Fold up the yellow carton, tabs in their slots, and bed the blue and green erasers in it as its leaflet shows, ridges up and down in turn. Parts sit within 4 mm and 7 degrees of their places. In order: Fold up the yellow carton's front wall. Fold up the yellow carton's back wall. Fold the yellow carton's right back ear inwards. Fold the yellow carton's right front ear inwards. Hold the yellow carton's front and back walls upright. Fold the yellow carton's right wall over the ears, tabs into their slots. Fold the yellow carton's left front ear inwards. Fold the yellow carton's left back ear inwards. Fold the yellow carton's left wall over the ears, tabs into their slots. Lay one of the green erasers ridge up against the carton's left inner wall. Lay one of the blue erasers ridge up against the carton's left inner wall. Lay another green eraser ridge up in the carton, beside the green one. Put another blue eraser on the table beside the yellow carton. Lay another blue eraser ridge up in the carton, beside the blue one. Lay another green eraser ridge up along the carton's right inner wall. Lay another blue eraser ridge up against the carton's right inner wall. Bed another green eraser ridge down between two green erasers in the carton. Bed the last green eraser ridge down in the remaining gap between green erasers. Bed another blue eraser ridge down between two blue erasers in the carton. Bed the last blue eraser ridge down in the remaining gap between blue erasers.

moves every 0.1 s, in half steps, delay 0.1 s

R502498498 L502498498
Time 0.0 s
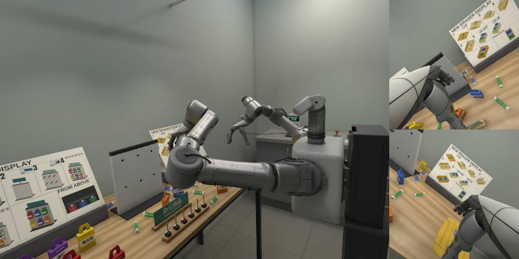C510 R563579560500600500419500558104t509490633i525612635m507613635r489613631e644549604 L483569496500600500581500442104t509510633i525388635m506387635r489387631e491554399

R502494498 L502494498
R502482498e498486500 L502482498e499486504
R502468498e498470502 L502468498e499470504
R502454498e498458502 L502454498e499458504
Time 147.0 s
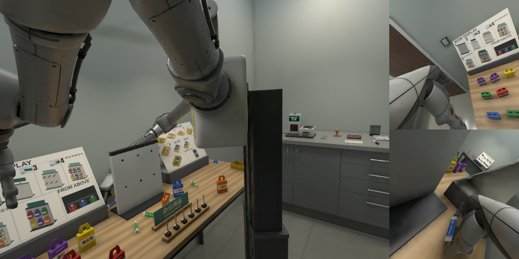C510 R382635502498600501464500407042t512511634i517590635m507548567r489547560e457541562 L398545348500600500595500469068t509506634i516391635m507453580r489457571e492464292

Rt500510499
R502500502t500510499
Rt500510499
R504498503t500510499
R503476505t500510500 L502494502
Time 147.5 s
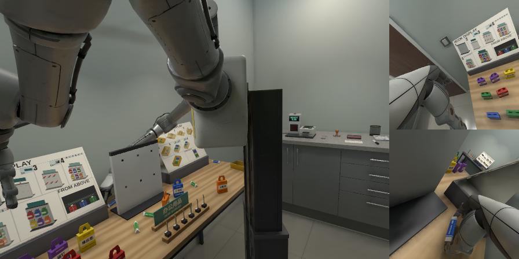C510 R382635502498600501464500407042t512511634i517590635m507548567r489547560e457541563 L398545348500600500595500469068t509506634i516391635m507453580r489457571e492464292

R505442505t500510500e500464524 L500488502
R507404505t500510500e502442539 L500484502500498500500
R511382506t500511499e507432544 L502484500
R512370504t500511499e509428542 L502486500500498500500
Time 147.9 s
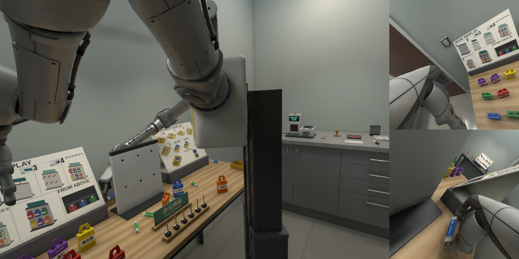C510 R383618504497600501464500407042t512511634i517589635m507548567r489547560e459531570 L398543348500600500595500470068t509506634i516391635m507453580r489457571e493464292

R512366504t500511499e508426536 L500486500
R511368506t500511499e509426532 L498486500500498500500
R509368506t500511500e508426528 L498484500
R510368504t500511500e508430524 L498486500500498500500
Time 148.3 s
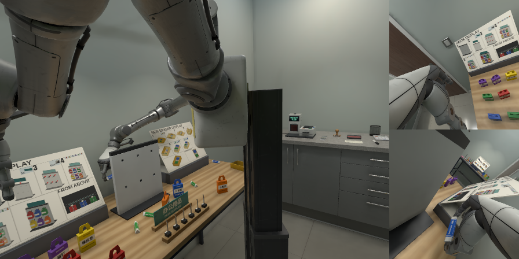C510 R385591505497600501464500407042t512511634i517589635m507548567r489547560e461516578 L397540347500600500596500471068t509506634i516391635m507453580r489457571e493464292

R512366504t500511500e507426519 L500486500
R513366506t500511499 L500484500500498500500
R515368506500504498500t500511499 L500484500
R525374506498514498500t500511499 L498486500
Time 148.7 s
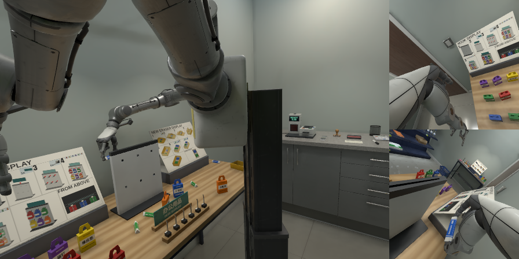C510 R387565506497600501463500407042t512511634i517589635m507548567r489547560e464501582 L396537347500600501596500472068t509506634i516391635m507453580r489457571e493463293

R539380506498526498500t500510499 L498486500498498500500
R554400507499540496500t500510499 L500484500
R564420506497548495500t500511499 L502484502500498502500
R550452504496538497500t500511500 L502488500
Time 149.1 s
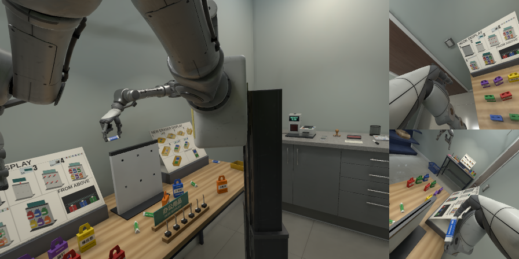C510 R397544507499600501440500420042t512511634i517589635m507548567r489547560e475488588 L396535347500600500596500473068t509506634i516391635m507453580r489457571e493463293

R524480502t500511500 L502494500
R504496499498504498500t500511500
Rt500511499
Rt500511499
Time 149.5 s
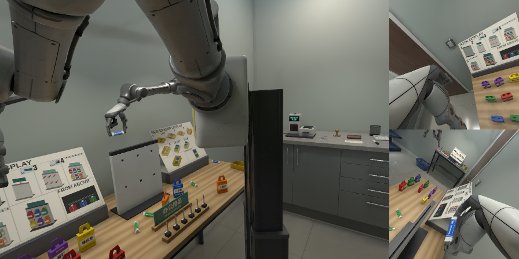C510 R400542507500600500434500425042t512511634i517589635m507548567r489547560e478486589 L395534347500600500596500474068t509506634i516391635m507453580r489457571e493463293

Rt500511499
Rt500510499 L506496501500500500500
Rt500510499
R506498503t500511500
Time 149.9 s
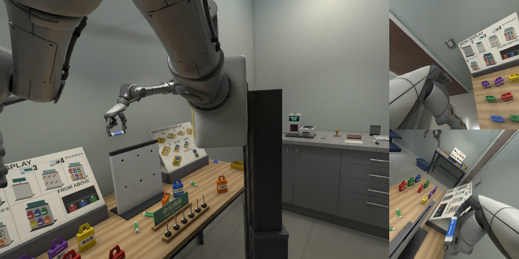C510 R400541507500600500434500425042t512511634i517589635m507548567r489547560e478486589 L396534347500600500596500474068t509506634i516391635m507453580r489457571e493463293

Rt500511500
R504498503t500511500 L502500500
Rt500511499
Rt500511499
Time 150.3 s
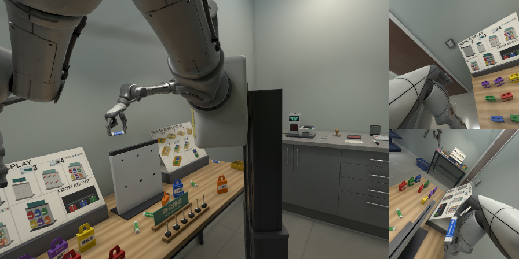C510 R400541508500600500434500425042t512511634i517589635m507548567r489547560e479486589 L395534347500600500596500474068t509506634i516391635m507453580r489457571e493463293

Rt500511499
Rt500510499 B500500494
Rt500510499 B501500484
Rt500511500 B501500473
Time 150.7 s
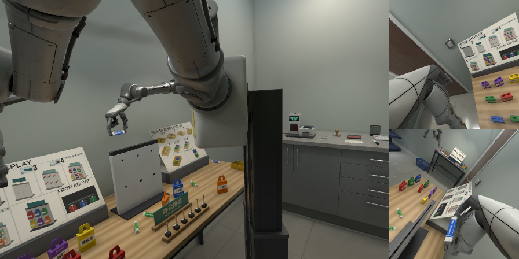C510 R402541510500600500433500426042t512511634i517589635m507548567r489547560e482486590 L394534350500600500596500472068t509506634i516391635m507453580r489457571e490463294

Rt500511500 B502499463
Rt500511500 B502499453
Rt500511499 B502499443
Rt500511499 B502499435
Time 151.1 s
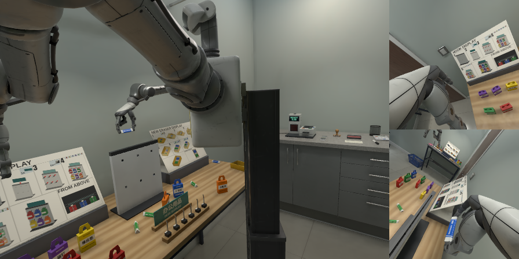C510 R411541527500600500424500435042t512511634i517589635m507548567r489547560e501486596 L382534369500600500591500460068t509506634i516391635m507453580r489457571e471463301

Rt500511499 B503499429
Rt500510499 B503499423
Rt500510499 B503499419
Rt500511499 B503498416
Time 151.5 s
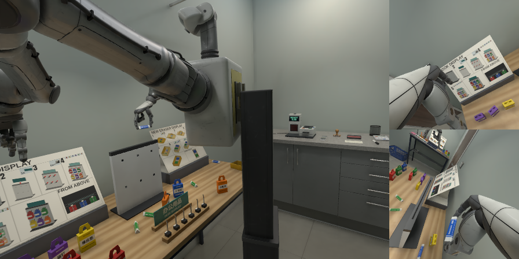C510 R431541551500600500412500453042t512511634i517589635m507548567r489547560e534486600 L369534403500600500581500441068t509506634i516391635m507453580r489457571e441463318

Rt500511500 B503498416
Rt500511500 B503499416
Rt500511500 B503499418
Rt500511499 B503499421
